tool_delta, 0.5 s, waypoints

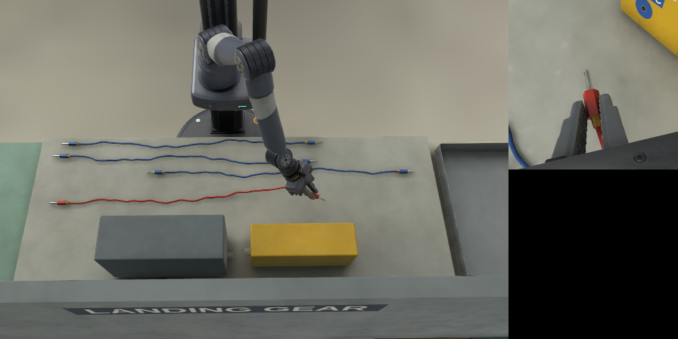R 221 1482 620, 58 78 -24, -40 1 -92, 16. Base. Camera 1547, 1 90 43, 100 -1 0

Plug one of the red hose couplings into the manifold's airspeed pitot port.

R514511483456496546484 B500500500
